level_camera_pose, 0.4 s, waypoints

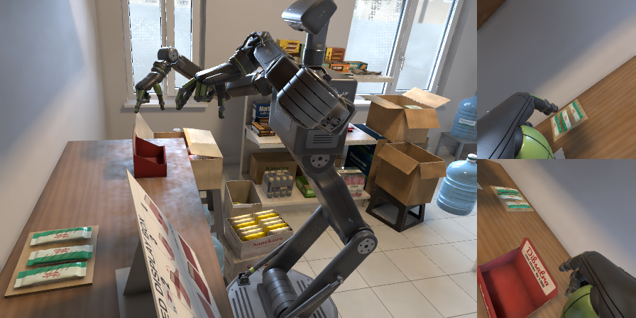R -312 392 1260, 4 99 -14, -68 -8 -73, 71, tips 15 -12 123, 16 105 124, 7 44 75, -10 40 66, -22 39 60. L -81 264 873, -24 97 -8, 93 25 26, 96, tips 16 12 123, 23 -101 126, 6 -106 126, -10 -40 66, -21 -39 59. Base. Camera 597, 3 42 91, 100 -7 0
R422598565504599486432492427071t500500500i500500500m500500500r500500500l500500500 L480566468476597492593525526096t500500500i500500500m500500500r500500500l500500500 B500500500

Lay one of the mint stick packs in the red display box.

R422598564504599487432493427071i500499501m500500501 L480566467476597493593525526096t500499501i500496498 B527573511
